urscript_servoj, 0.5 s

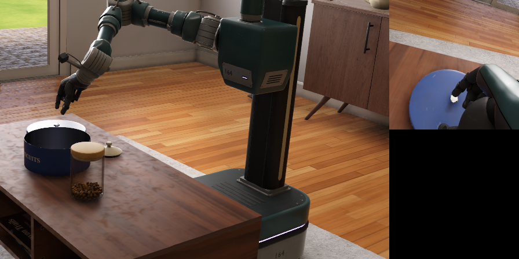R joints 108 59 -127 109 -122 92 -18, 525 -368 531, 36 -6 -93, -20 -98 -1, 29, tips 15 16 124, 15 78 125, 6 43 75, -10 40 66, -21 39 59. Torso joints 280. Camera 1534 1458 1182, -62 -71 -32, -77 64 7
servoj([1.8847, 1.0268, -2.2156, 1.8972, -2.1279, 1.5999, -0.3118])
rq_move(177)
set_thumb([0.015, 0.016, 0.124])
set_index([0.015, 0.078, 0.125])
set_middle([0.006, 0.043, 0.075])
set_ring([-0.010, 0.040, 0.066])
set_little([-0.021, 0.039, 0.059])
set_torso([0.280])

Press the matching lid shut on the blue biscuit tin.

servoj([1.7884, 1.1160, -2.1983, 1.8441, -2.1997, 1.5674, -0.2961])
set_torso([0.278])
